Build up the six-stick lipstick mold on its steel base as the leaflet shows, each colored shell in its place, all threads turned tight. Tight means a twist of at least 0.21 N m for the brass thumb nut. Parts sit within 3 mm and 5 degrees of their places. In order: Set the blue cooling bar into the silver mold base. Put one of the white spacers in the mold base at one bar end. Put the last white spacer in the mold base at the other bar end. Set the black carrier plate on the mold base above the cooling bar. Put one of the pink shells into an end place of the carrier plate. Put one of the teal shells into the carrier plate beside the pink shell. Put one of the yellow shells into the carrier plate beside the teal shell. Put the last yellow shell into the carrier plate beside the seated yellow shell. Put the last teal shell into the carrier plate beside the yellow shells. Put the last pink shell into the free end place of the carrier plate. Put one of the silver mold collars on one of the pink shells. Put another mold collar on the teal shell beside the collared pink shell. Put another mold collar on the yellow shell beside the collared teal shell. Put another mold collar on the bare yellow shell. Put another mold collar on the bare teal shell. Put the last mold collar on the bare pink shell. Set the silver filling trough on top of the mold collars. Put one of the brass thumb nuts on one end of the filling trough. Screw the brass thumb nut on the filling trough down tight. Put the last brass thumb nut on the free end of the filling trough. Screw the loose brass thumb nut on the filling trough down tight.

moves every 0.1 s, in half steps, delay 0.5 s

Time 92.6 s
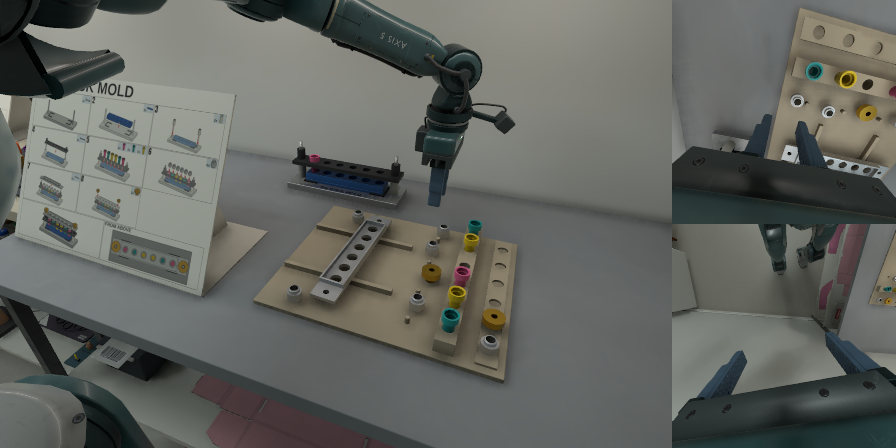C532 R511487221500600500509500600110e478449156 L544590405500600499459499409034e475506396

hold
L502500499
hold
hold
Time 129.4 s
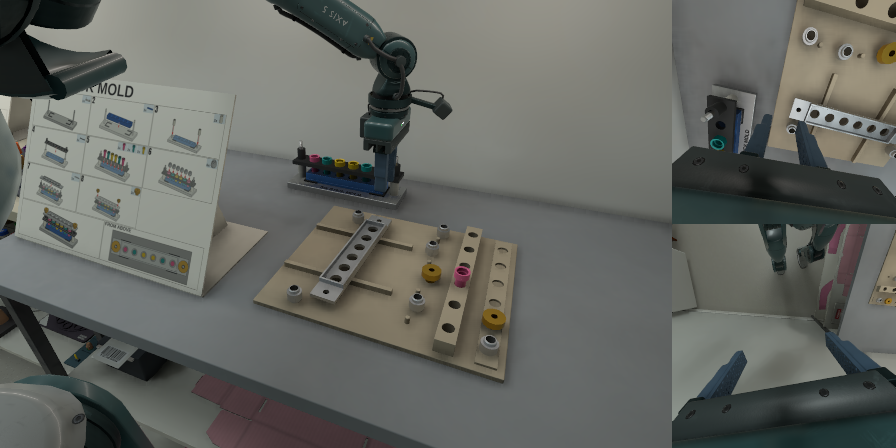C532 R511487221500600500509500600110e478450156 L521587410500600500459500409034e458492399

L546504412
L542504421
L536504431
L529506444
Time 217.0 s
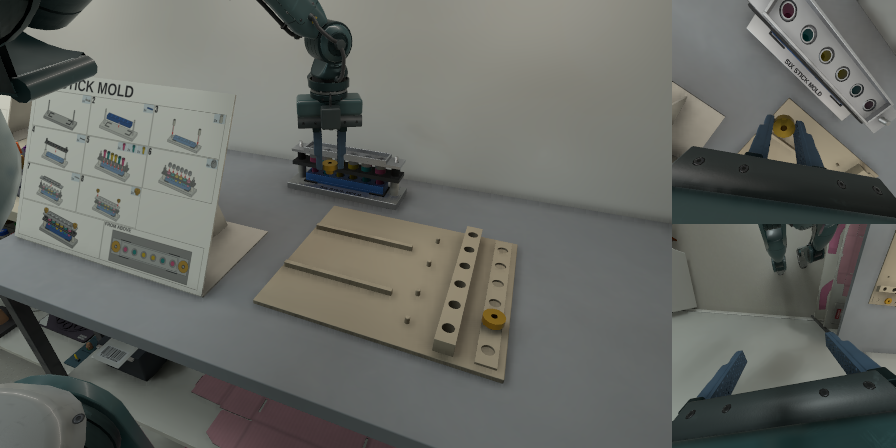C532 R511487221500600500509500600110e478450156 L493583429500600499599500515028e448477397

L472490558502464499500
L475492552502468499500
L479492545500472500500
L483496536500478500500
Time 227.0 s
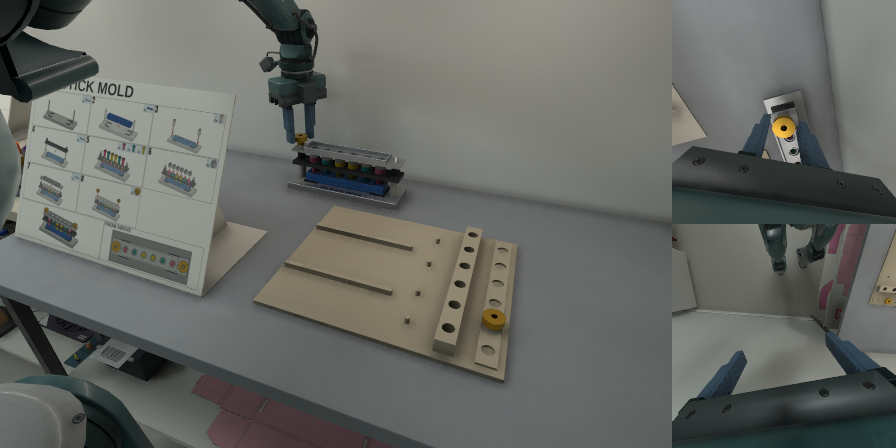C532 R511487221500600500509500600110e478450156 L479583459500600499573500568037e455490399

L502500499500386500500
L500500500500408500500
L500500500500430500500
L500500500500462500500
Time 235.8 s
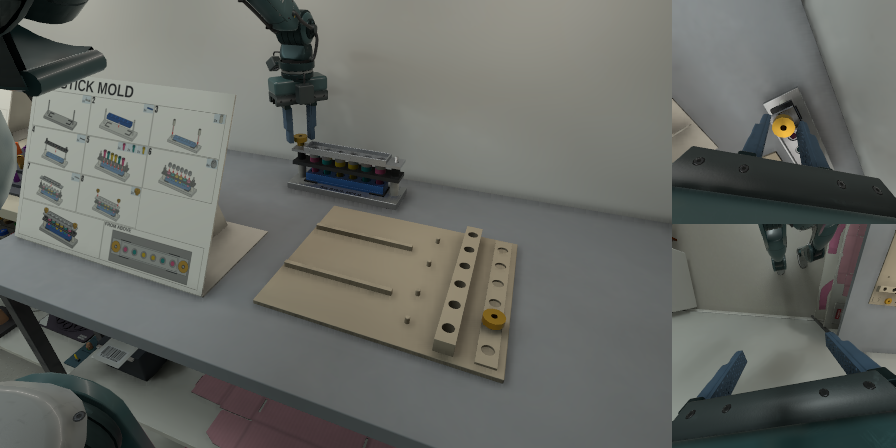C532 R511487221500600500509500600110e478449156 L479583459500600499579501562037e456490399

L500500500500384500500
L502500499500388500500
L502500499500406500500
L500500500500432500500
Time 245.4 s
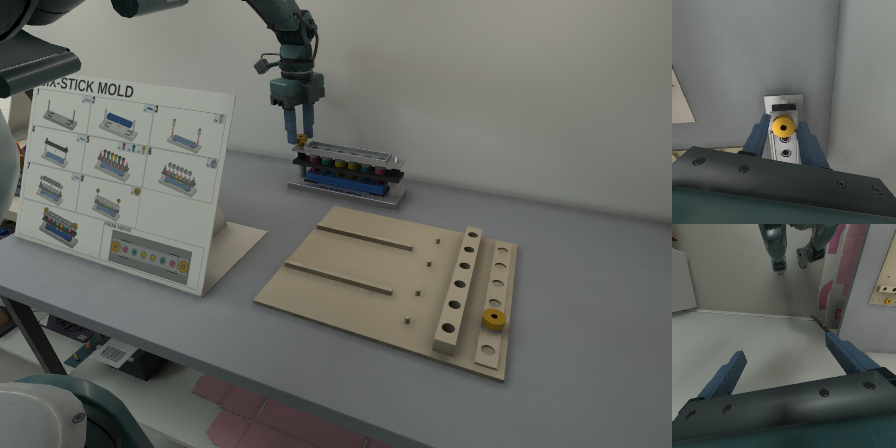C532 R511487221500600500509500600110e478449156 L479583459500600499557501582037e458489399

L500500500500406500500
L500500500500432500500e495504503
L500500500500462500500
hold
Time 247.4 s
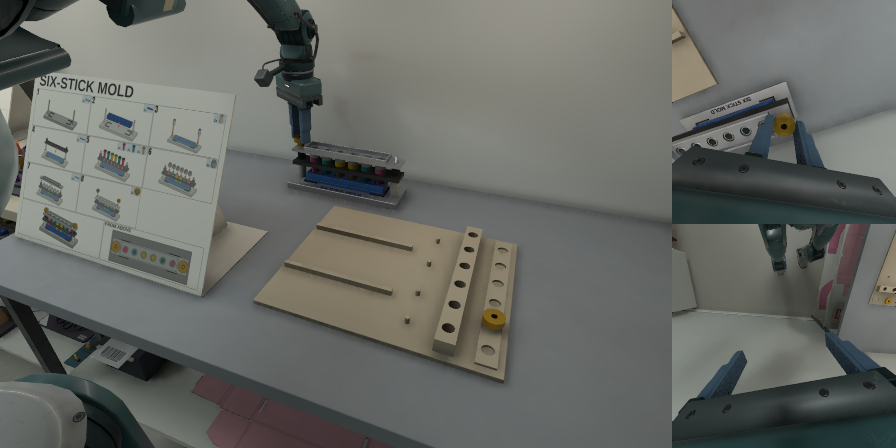C532 R511487221500600500509500600110e478449156 L479583459500600499454501589028e458488399

L499502503500618500500
L499502503500614500500
L499502503500594500500
L499502503500570500500
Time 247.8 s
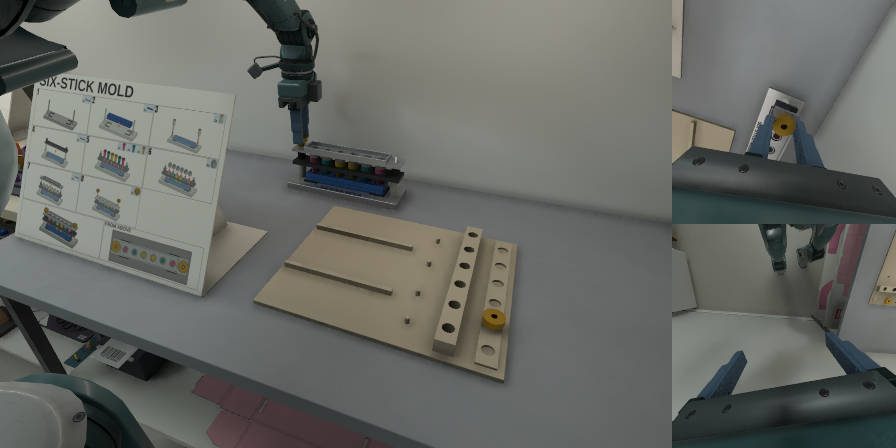C532 R511487221500600500509500600110e478449156 L479583459500600499535501594028e458489399

L499502503500538500500
hold
hold
hold
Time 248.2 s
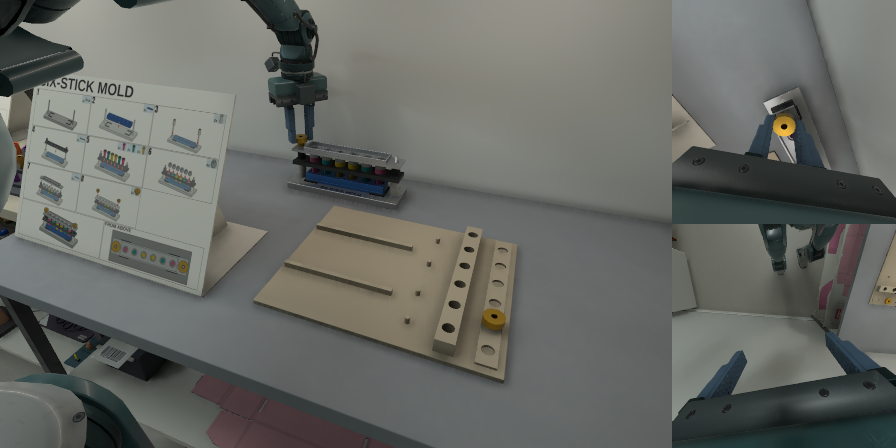C532 R511487221500600500509500600110e478449156 L479583459500600499595500530028e457489399

L500502500500500500500
hold
hold
hold
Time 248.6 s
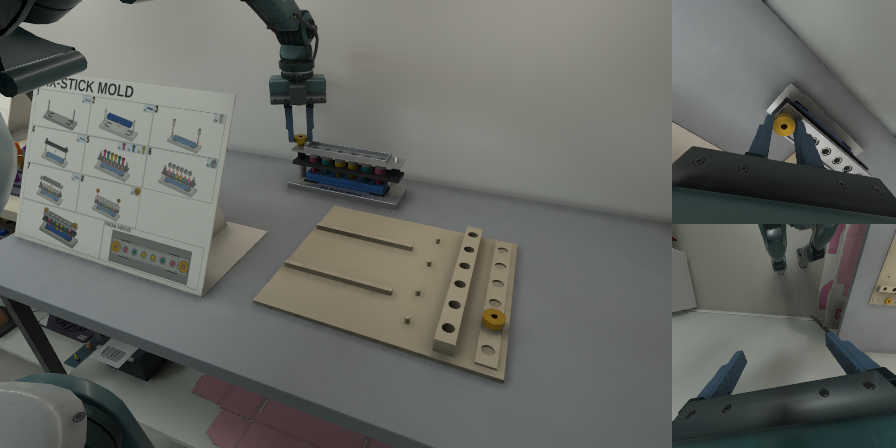C532 R511487221500600500509500600110e478449156 L479583459500600499600500507028e457489399

L501502502500496500510
L500502504502490499509
L499500503503478501500
L500498500501464502500
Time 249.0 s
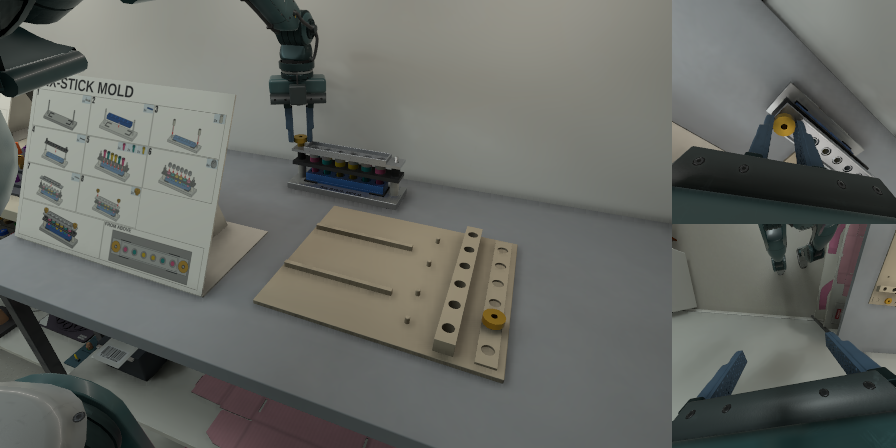C532 R511487221500600500509500600110e478449156 L479583459500600499600500507028e457489399

L502498499500438500500
L500500500500416500500
L500500500500406500500
L500500500500404500500
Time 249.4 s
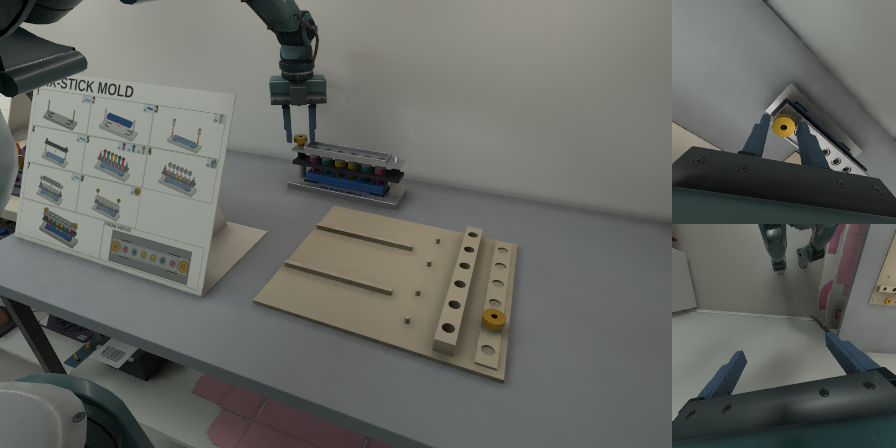C532 R511487221500600500509500600110e478449156 L479584459500600499600500510037e457490399

L500500500500402500500
L500500500500402500500
L502500499500402500500
L502500499500404500500
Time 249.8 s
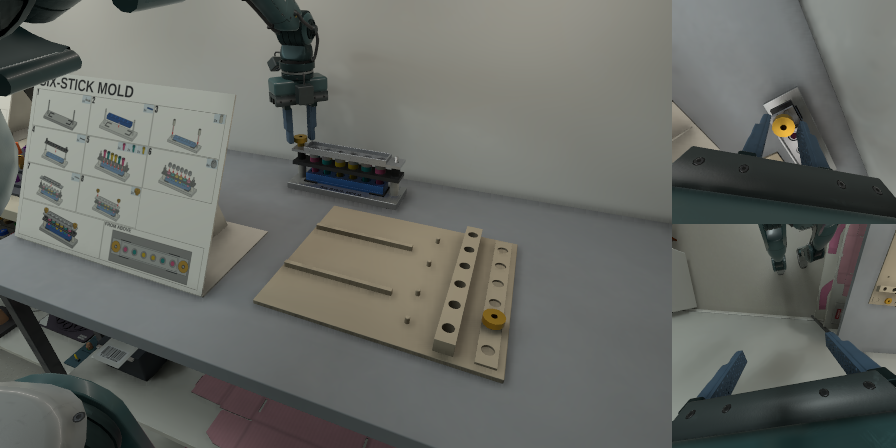C532 R511487221500600500509500600110e478449156 L479583459500600499587501549037e458489399

L500500500500402500500
L500500500500404500500
L500500500500402500500
L501500502500404500500
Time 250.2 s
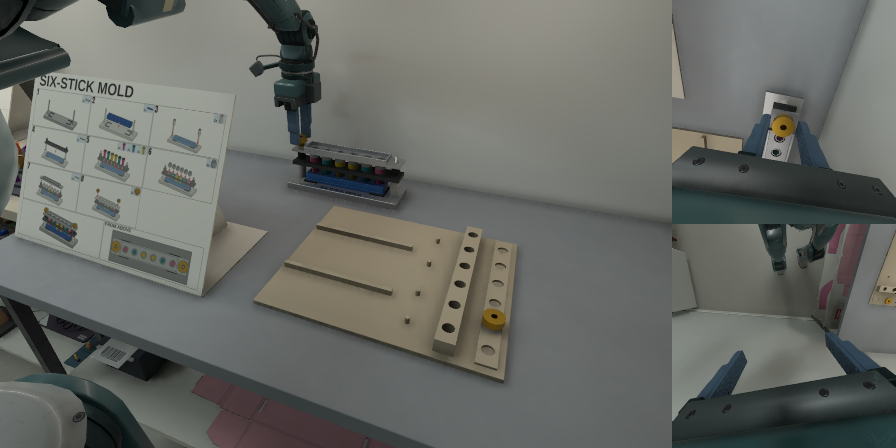C532 R511487221500600500509500600110e478449156 L479583459500600499535501594037e458489399

L501500502500418500500
L500500500500436500500
L499500498500464500500
hold
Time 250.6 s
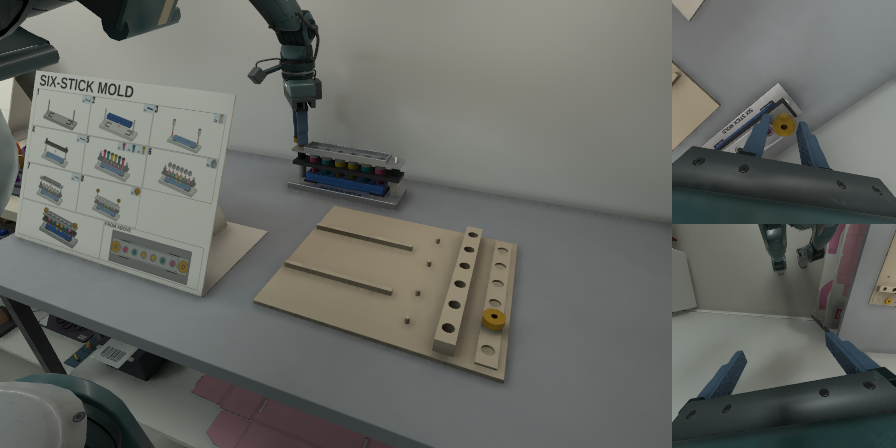C532 R511487221500600500509500600110e478449156 L479583459500600499468501595037e459488399

L500500500500498500500
hold
hold
L500500500500504500480
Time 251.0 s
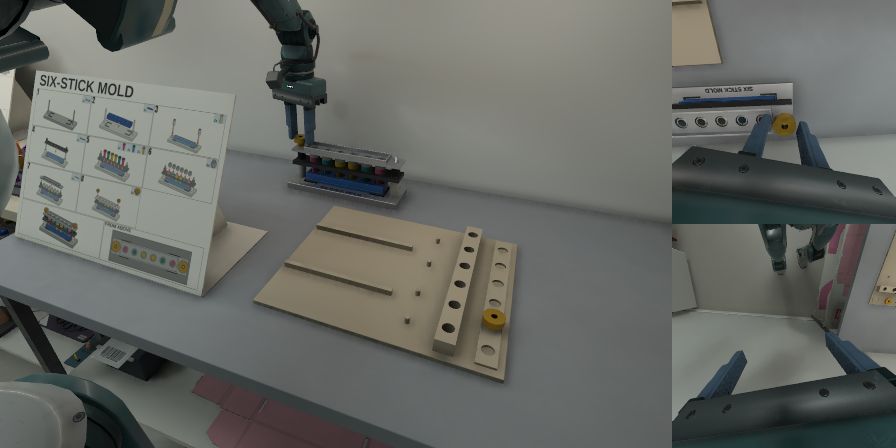C532 R511487221500600500509500600110e478449156 L479583460500600499420500560037e460488399

L500500500500510500500
L500500500500522500500
L502500499500536500500
L500500500499560498500
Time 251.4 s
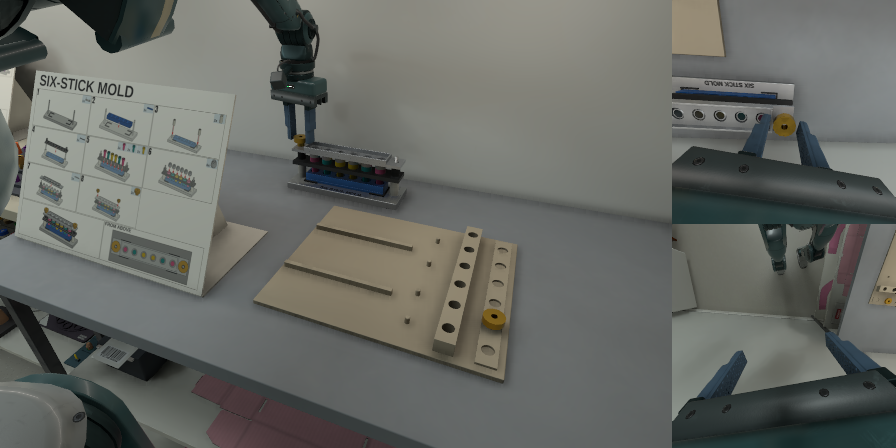C532 R511487221500600500509500600110e478449156 L479583459500600499417500556037e460488399

L500500500499584498500e491504500
L500500500500596500500
L500500500500598500500
L500500500500598500500
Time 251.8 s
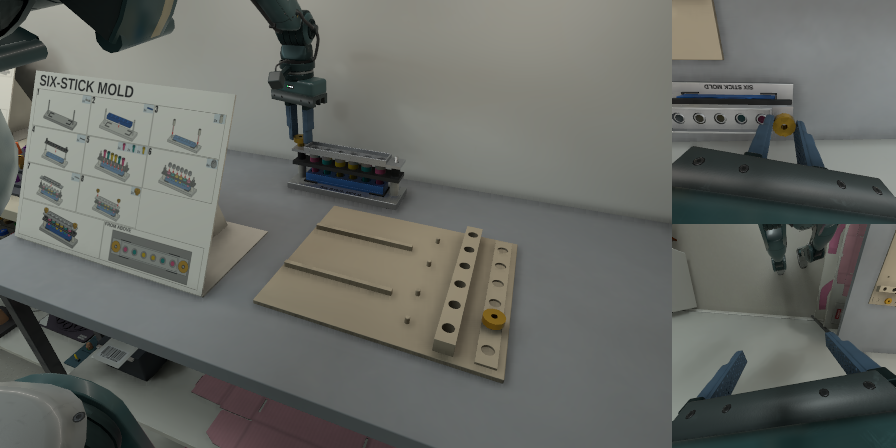C532 R511487221500600500509500600110e478449156 L479583459500600499423500564028e460488399

L500500500500598500500
L498500501500598500500
L498500501500596500500
L499500503500598500500
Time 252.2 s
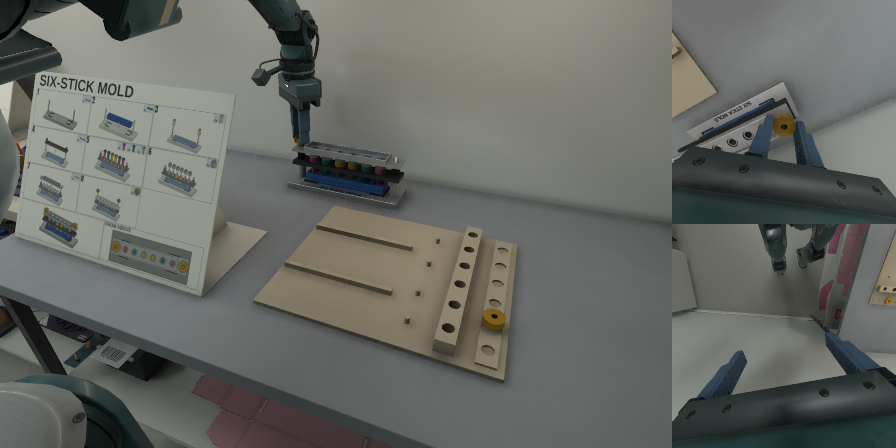C532 R511487221500600500509500600110e478449156 L479583459500600499464501593028e459489399

L499500503500598500500
L499500503500598500500
L499502503500596500500
L499502503500584500500
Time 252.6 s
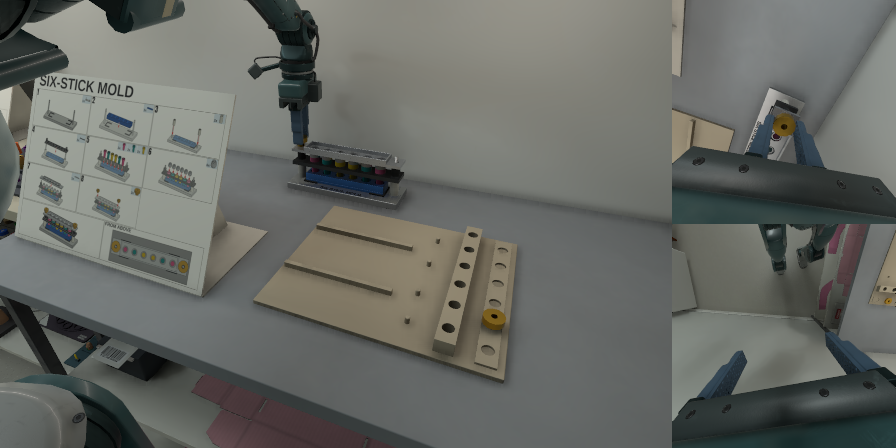C532 R511487221500600500509500600110e478449156 L479583459500600499532501595028e458489399

L499502503500564500500
L499500503500536500500
hold
L500500504502502499500
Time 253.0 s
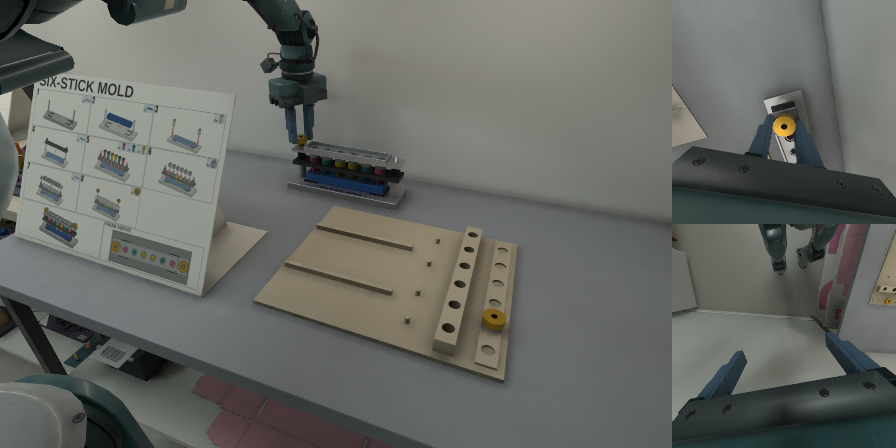C532 R511487221500600500509500600110e478449156 L479583459500600499585501552028e458489399

hold
hold
L500500500500500500500
hold
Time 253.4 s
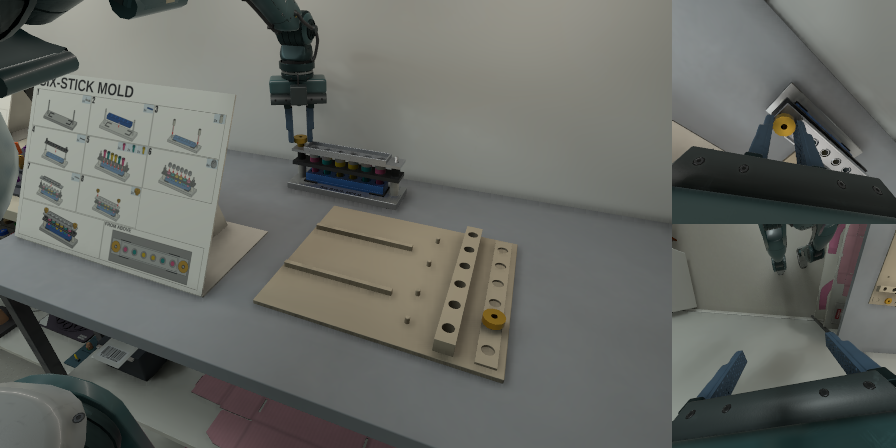C532 R511487221500600500509500600110e478449156 L479583459500600499600500508028e458489399

hold
hold
L501500502500494500510
L502500504502488499509
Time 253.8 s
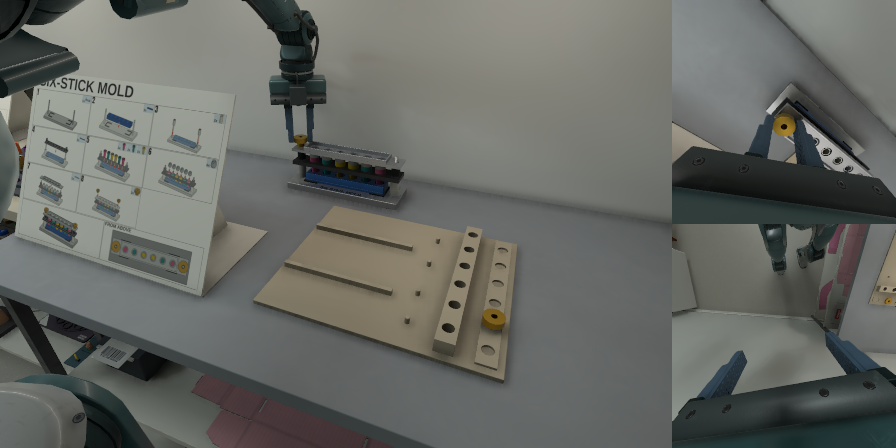C532 R511487221500600500509500600110e478449156 L479583459500600499600500507028e458489399

L501500502502478499500
L500500500500464500500
L500500500500438500500
L500502500500416500500
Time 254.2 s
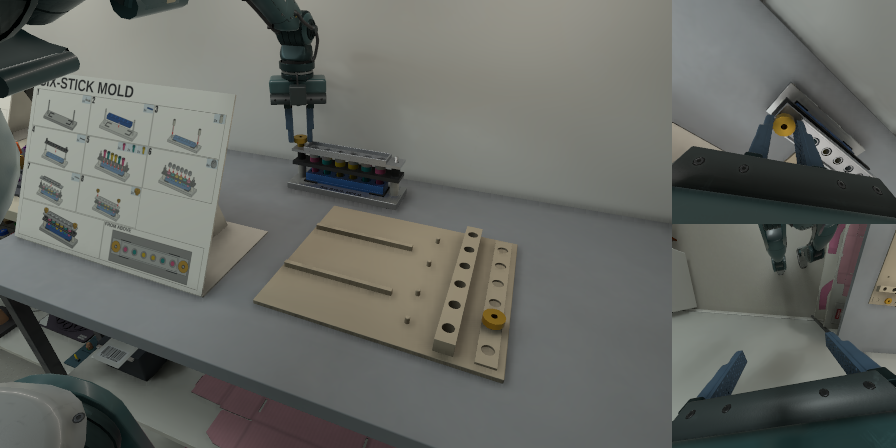C532 R511487221500600500509500600110e478449156 L479583459500600499600500506028e458489399

L500500500500404500500
L500500500500404500500
L500500500500402500500
L500500500500400500500
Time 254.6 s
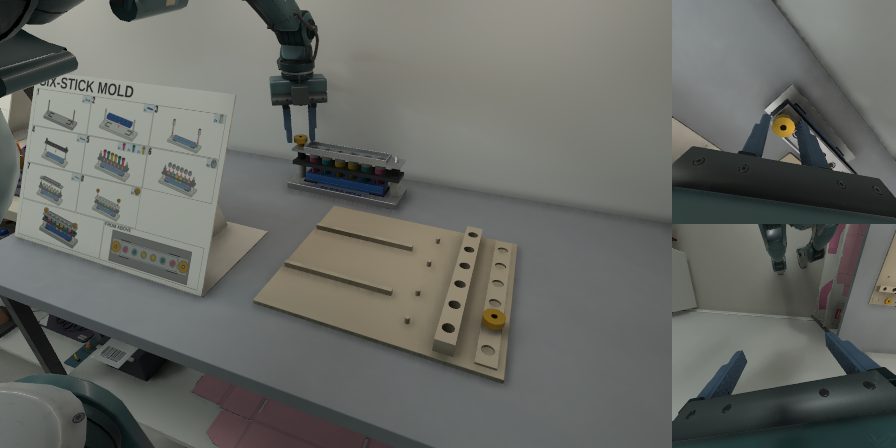C532 R511487221500600500509500600110e478449156 L479583459500600500598500522037e458489399

L502500499500400500500
L500500500500402500500
L500500500500402500500
L501500502500404500500
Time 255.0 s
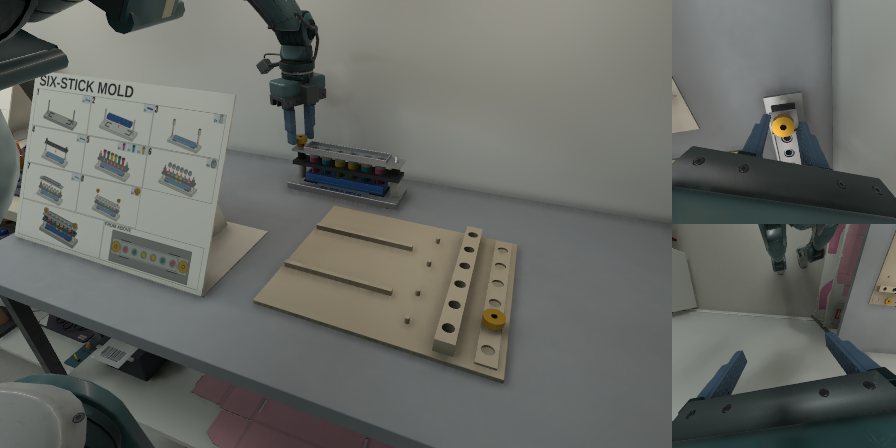C532 R511487221500600500509500600110e478449156 L479583459500600499566500575037e459489399

L502500499500402500500
L500500500500404500500
L500500500500418500500
L500500500500436500500
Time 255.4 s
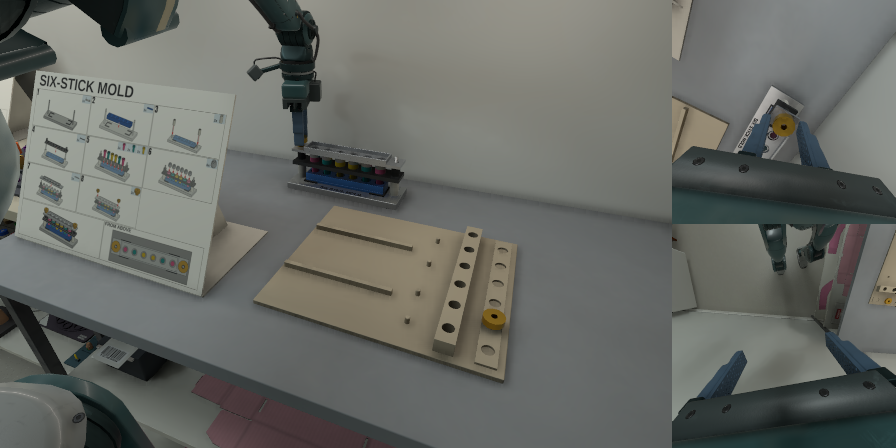C532 R511487221500600500509500600110e478449156 L479584459500600499500501600037e460488399

L502500499499464498500
L500500500500486500500
L500500500500498500500
hold
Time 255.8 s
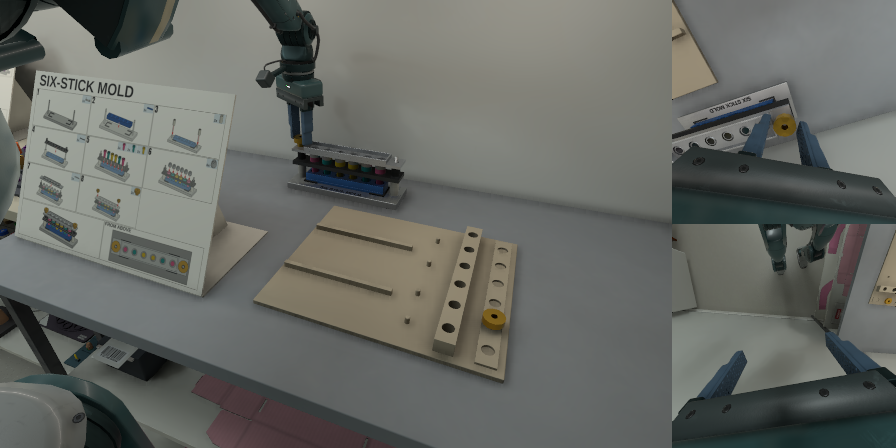C532 R511487221500600500509500600110e478449156 L479584459500600499436500577037e461488399

L500500500
L498500501500502500480
L500500500500504500500
L500500500500510500500
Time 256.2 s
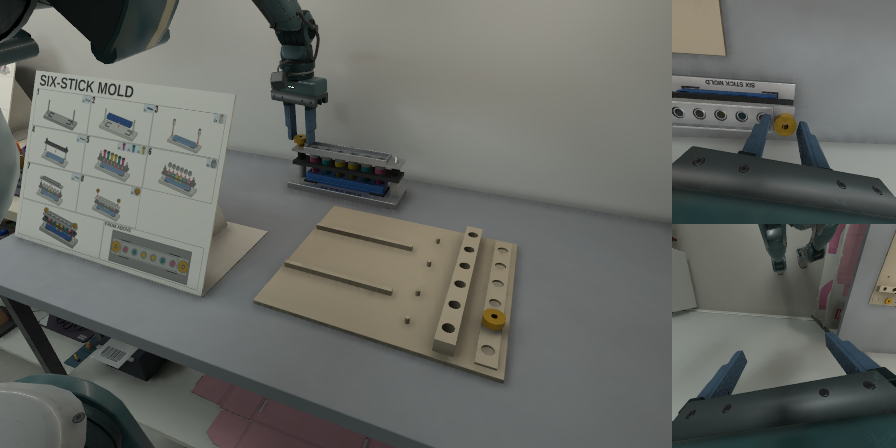C532 R511487221500600500509500600110e478449156 L479583459500600499416501555037e461488399

L502500499500522500500
L502500499500536500500
L502500499500560500500
L500500500500582500500
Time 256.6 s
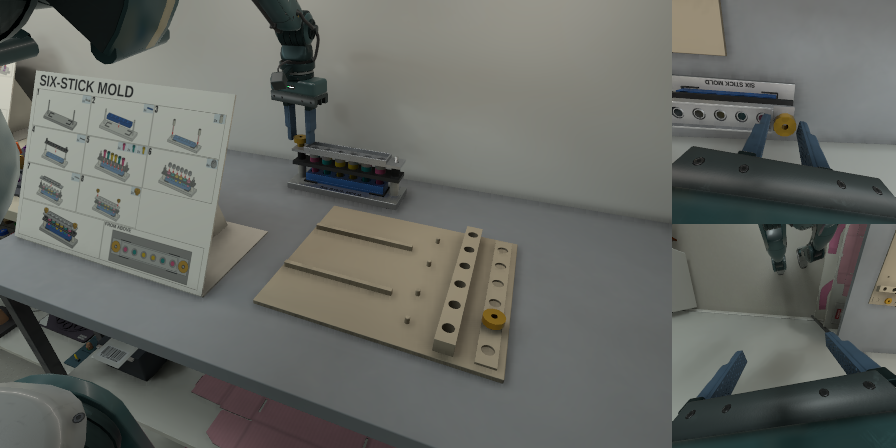C532 R511487221500600500509500600110e478449156 L479584459500600499416501555034e461488399

L500500500500596500500e489504501
L500500500500598500500
L500500500500598500500
L500500500500598500500
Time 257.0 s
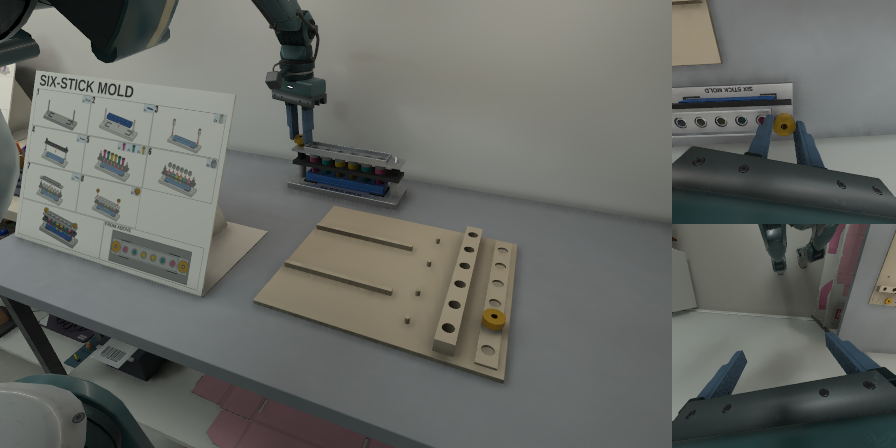C532 R511487221500600500509500600110e478449156 L479584460500600499429501570028e461488399

L498500501500598500500
L498500501500596500500
L499500503500596500500
L499500503500598500500
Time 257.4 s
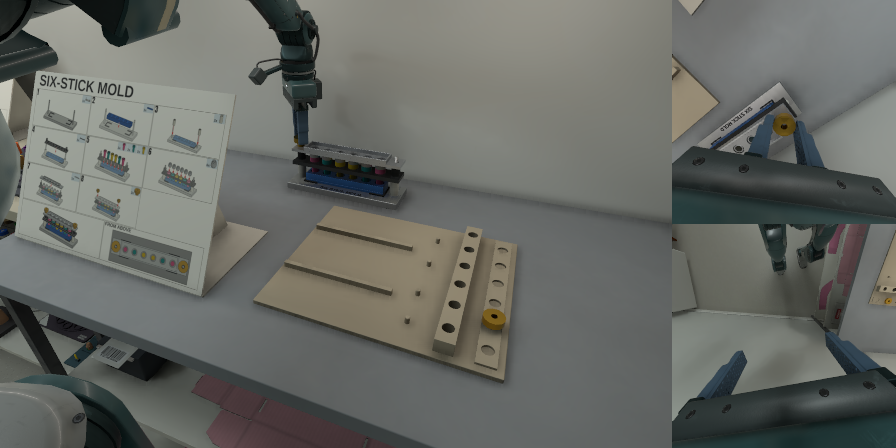C532 R511487221500600500509500600110e478449156 L479584459500600499480501598028e459489399

L499500503500598500500
L499500503500594500500
L499500503500582500500
L500500504500564500500
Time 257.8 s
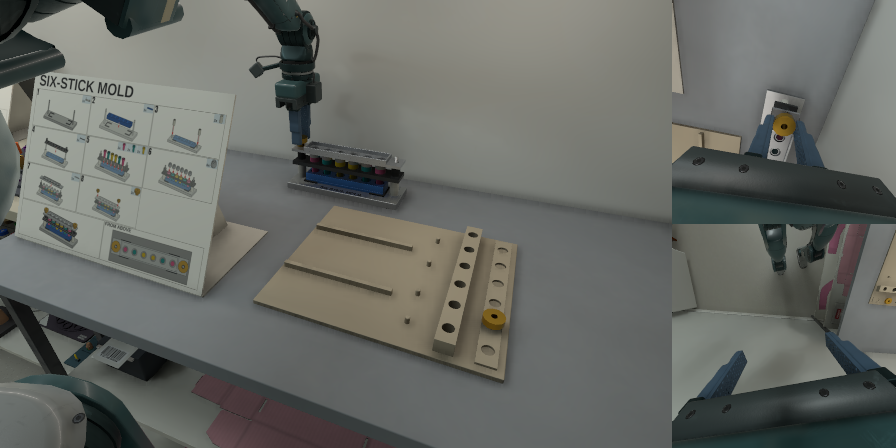C532 R512487221500600500509500600110e478449156 L479584459500600499555501584028e459489399

L500500504500538500500
hold
hold
hold
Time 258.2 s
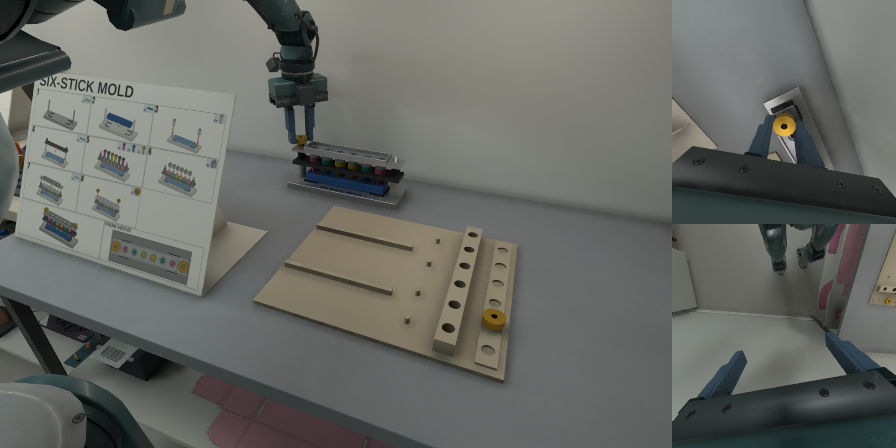C532 R511487221500600500509500600110e478449156 L479584459500600499593500538028e458489399

L500502500500500500500
hold
hold
hold
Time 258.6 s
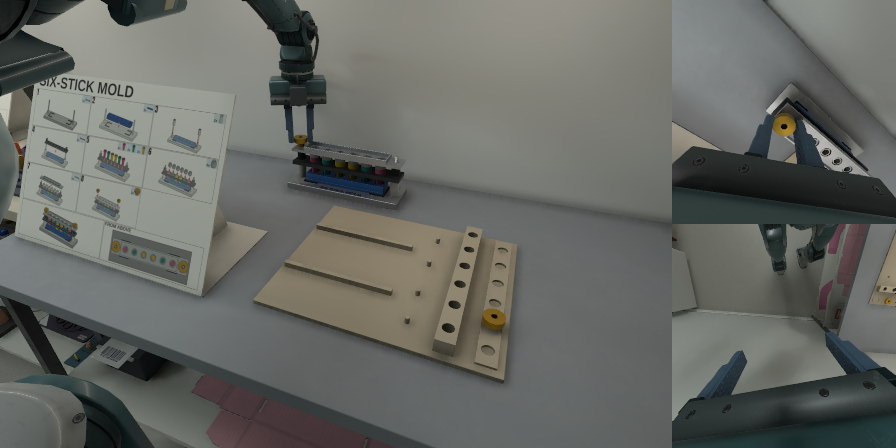C532 R511487221500600500509500600110e478449156 L479584459500600499600500508028e458489399

L501500502500494500510
L502500504500488500509
L502500504502478499500
L501502502500464500500
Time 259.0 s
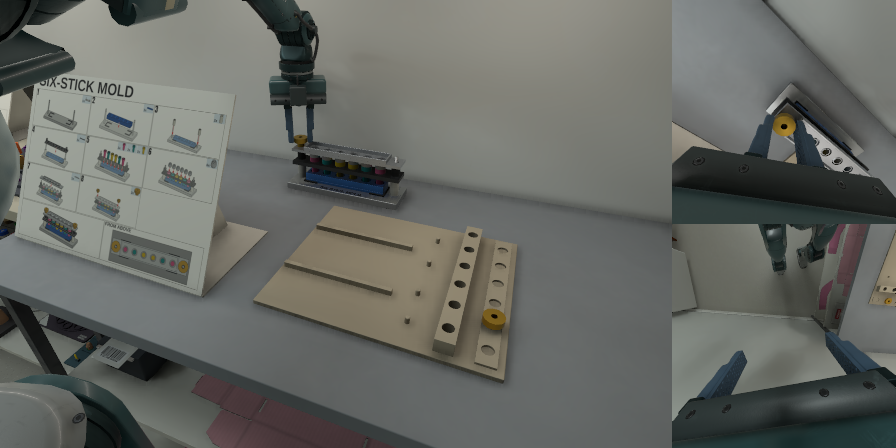C532 R511487221500600500509500600110e478449156 L479584459500600499600500508028e458489399

L498500501500440500500
L500500500500418500500
L500498500500404500500
L500500500500402500500
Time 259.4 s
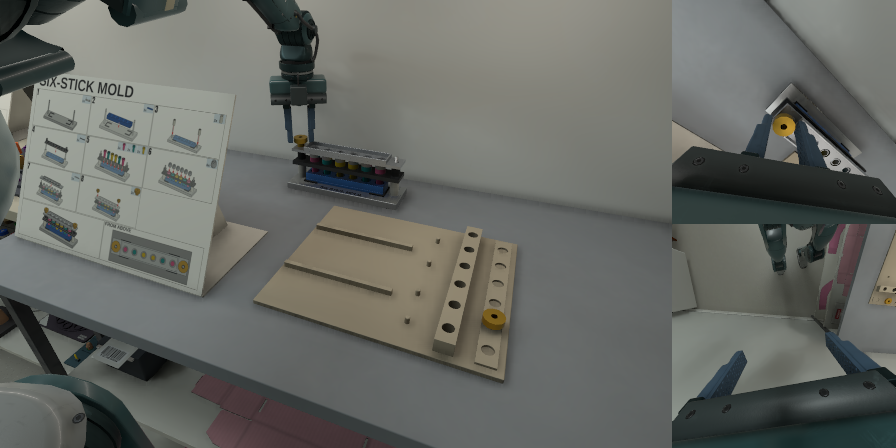C532 R511487221500600500509500600110e478449156 L479583459500600499599500511037e458489399

L500500500500402500500
L502500499500402500500
L500500500500402500500
L500500500500402500500
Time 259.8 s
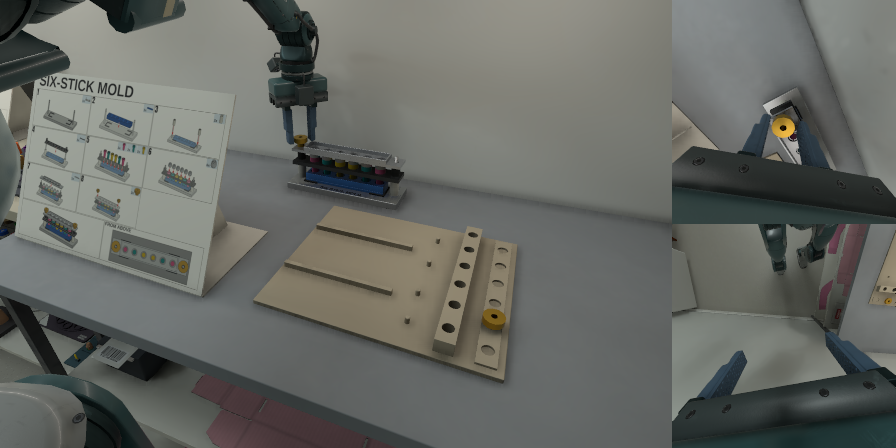C532 R511487221500600500509500600110e478449156 L479584459500600499582500557037e459489399

L500500500500402500500
L502500499500402500500
L500500500498402501500
L500500500500406500500
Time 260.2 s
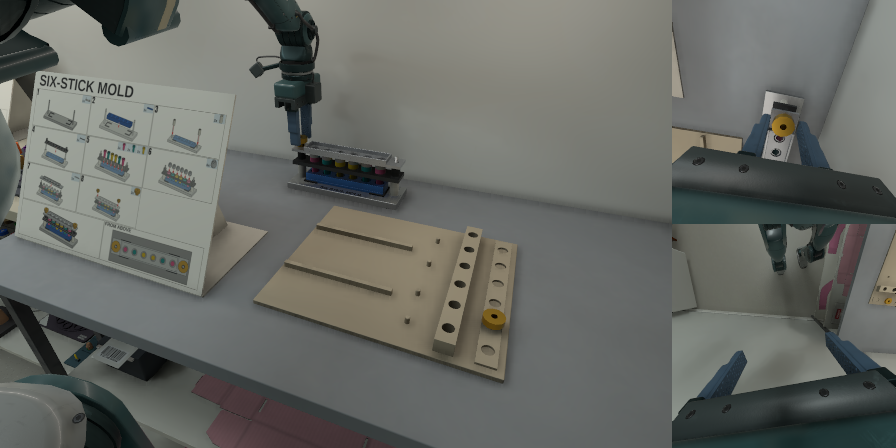C532 R511487221500600500509500600110e478449156 L479584459500600499535500594037e459488399

L500500500500418500500
L500500500500436500500
L500500500500464500500
hold
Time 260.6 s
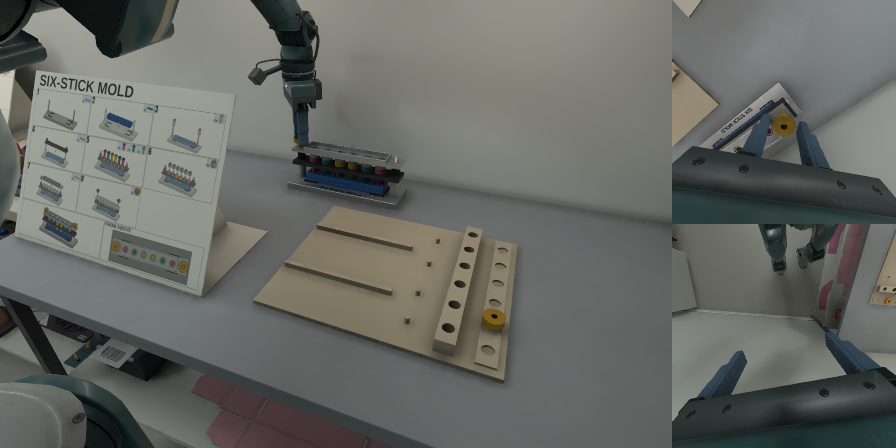C532 R511487221500600500509500600110e478449156 L479584459500600500466500594037e460488399

hold
L500500500500500500500
hold
hold
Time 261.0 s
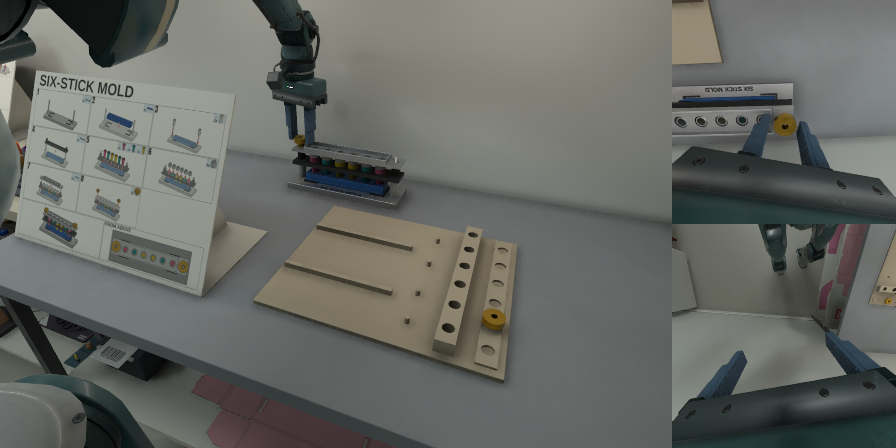C532 R511487221500600500509500600110e478449156 L479584459500600499419500559037e461488399

L500500500500504500479
L500500500500510500500
L500500500500522500500
L502500499499536498500
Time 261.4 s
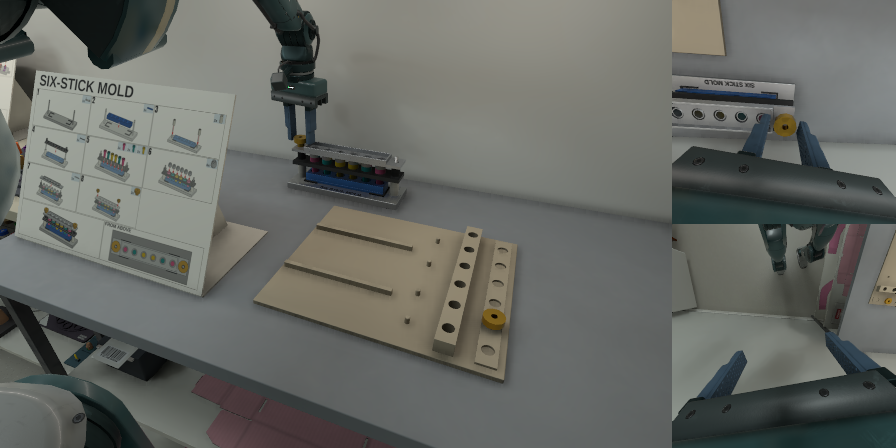C532 R511487221500600500509500600110e478449156 L479584459500600499416500554037e461488399

L502500499499560498500
L502500499500582500500
L500500500500594500500
L500500500500598500500
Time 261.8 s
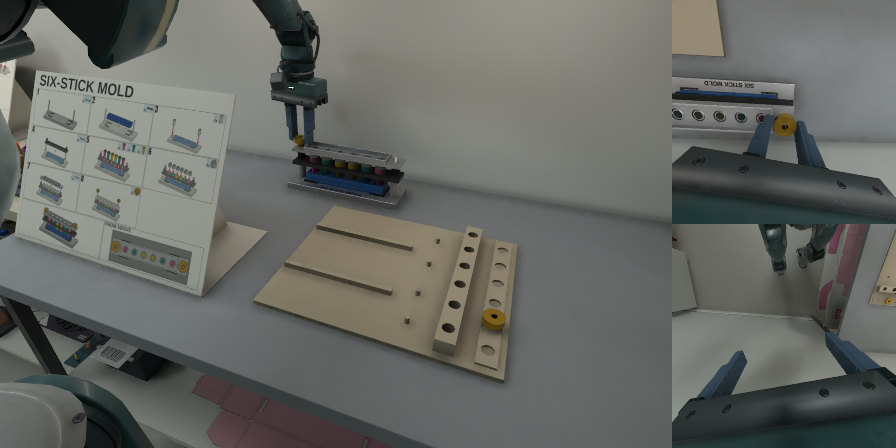C532 R511487221500600500509500600110e478449156 L479584460500600500418500557029e461488399

L500500500500598500500
L500500500500598500500
L501500502500596500500e491504500
L501500502500598500500
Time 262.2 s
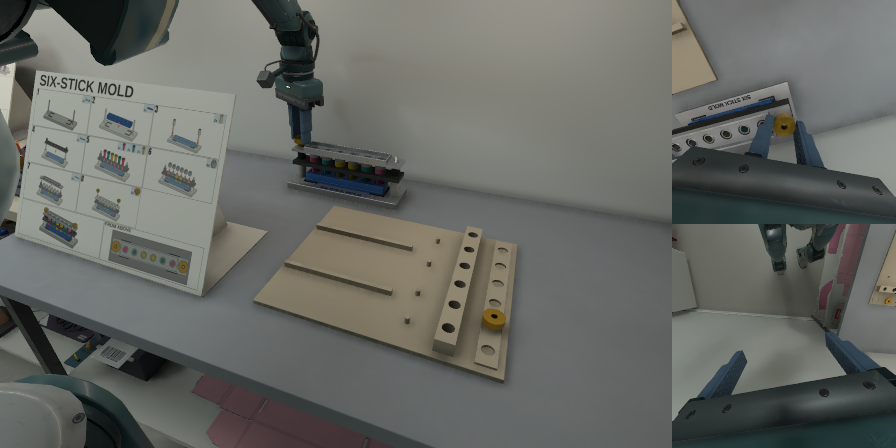C532 R511487221500600500509500600110e478449156 L479584459500600499447500585028e461488399

L501500502500598500500
L499500503500598500500
L499500503500596500500
L499500503500596500500
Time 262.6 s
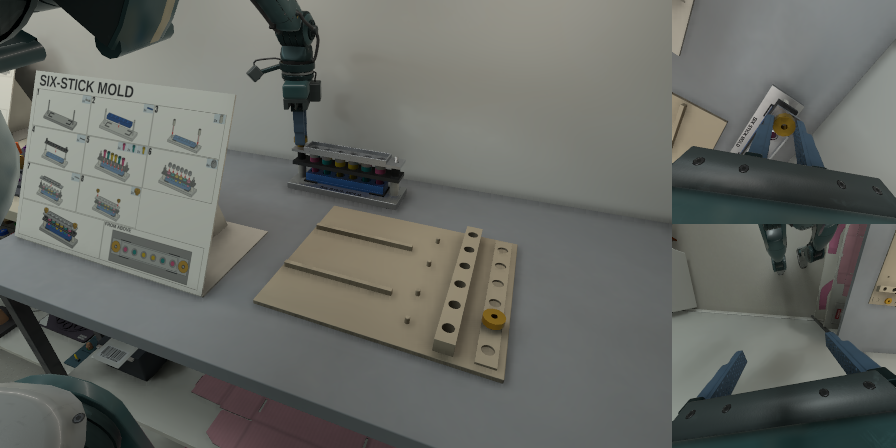C532 R511487221500600500509500600110e478449156 L479584459500600499514501599028e460488399

L499500503500582500500
L500500504500564500500
L502500504500536500500
hold
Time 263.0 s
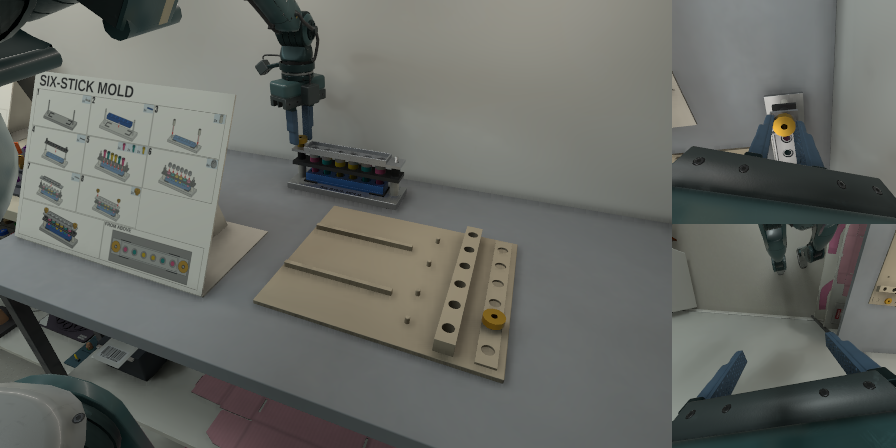C532 R511487221500600500509500600110e478449156 L479584459500600499574500567028e459489399

hold
L500502500500500500500
hold
hold
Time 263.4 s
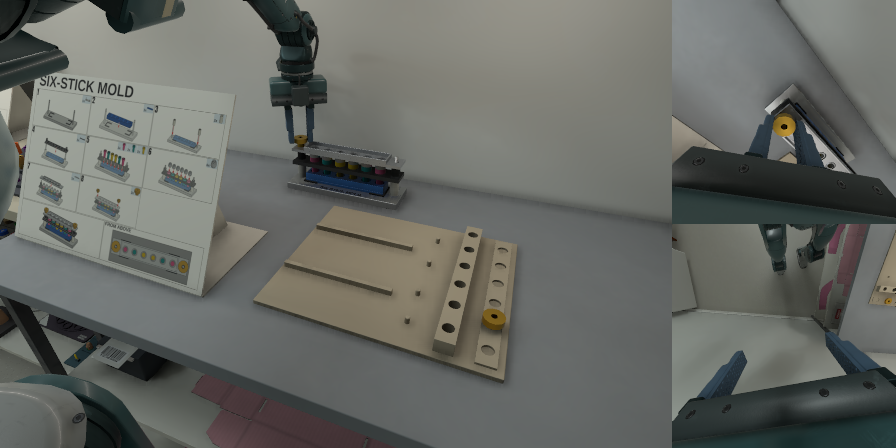C532 R511487221500600500509500600110e478449156 L479584459500600499599500515028e458489399

hold
L501500502500496500510
L502500504500490500509
L502500504500478500500
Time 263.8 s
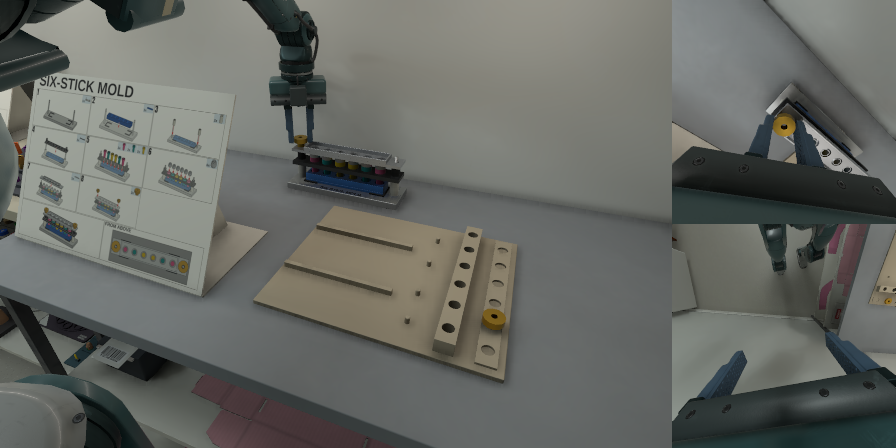C532 R511487221500600500509500600110e478449156 L479584459500600499600500508028e458489399

L501500502501462502500
L500500500501432502500
L500500500500404500500
L500500500500388500500
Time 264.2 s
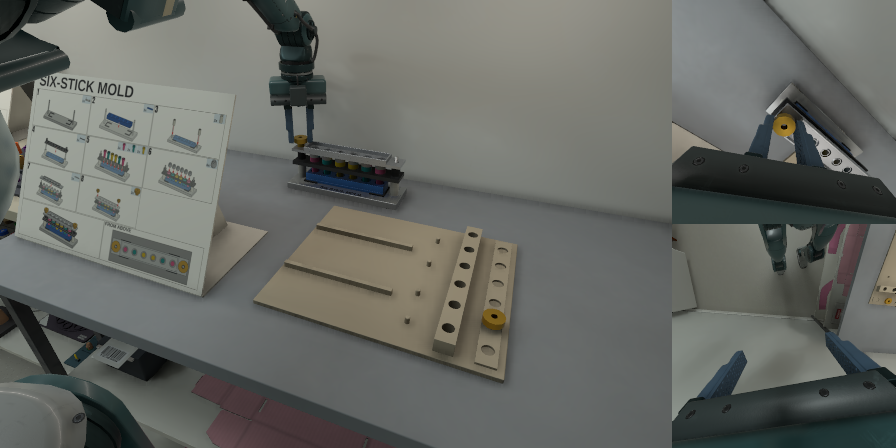C532 R511487221500600500509500600110e478449156 L479584459500600499599500510033e458489399

L500500500500384500500
L500500500500386500500
L500498500500384500500
L500500500500386500500
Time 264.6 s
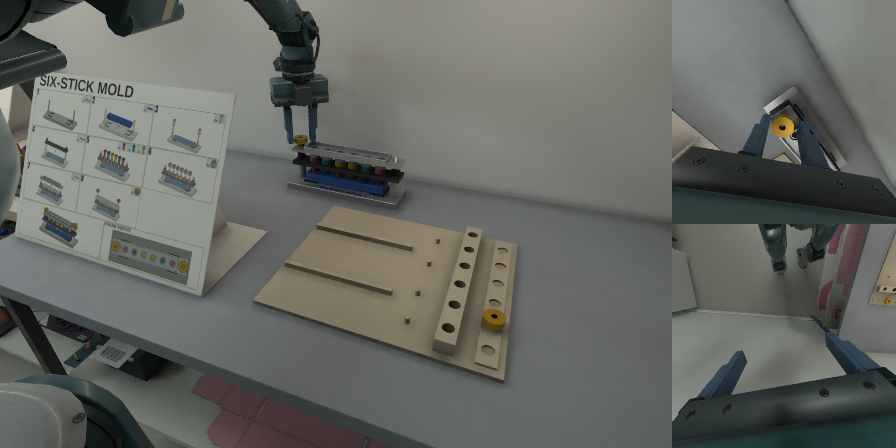C532 R511487221500600500509500600110e478449156 L479584459500600499593501537037e459489399

L500500500500384500500
L502500499500386500500
L500500500500390500500
L500500500500408500500
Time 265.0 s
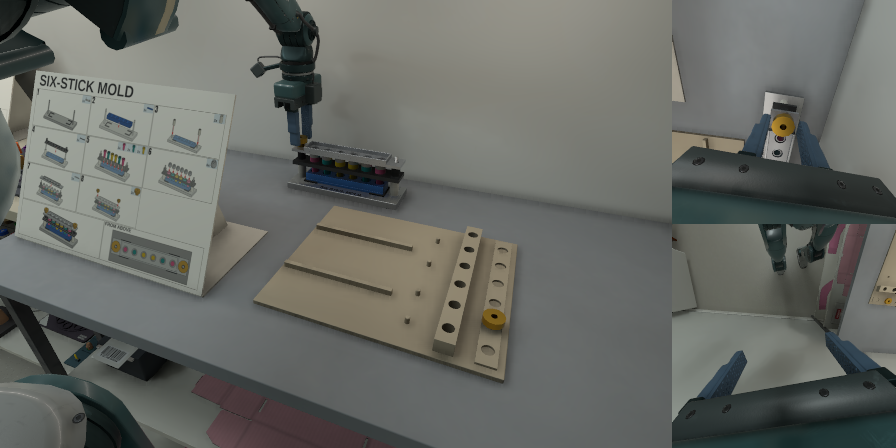C532 R511487221500600500509500600110e478449156 L479584459500600499537501593037e460489399

L500500500500430500500
L502500499500462500500
hold
hold
